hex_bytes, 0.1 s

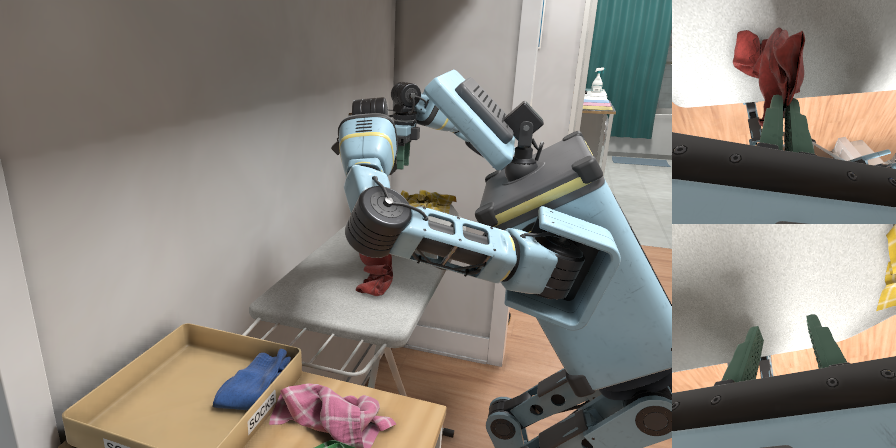R 204 370 1644, -1 100 0, 38 0 92, 49. L 99 358 1211, 13 97 22, 53 -26 81, 5. Base. Camera 1466, 0 33 95, 100 1 0

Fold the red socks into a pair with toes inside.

7F97FE7908008008008EF80281B793800800800FA8800800800
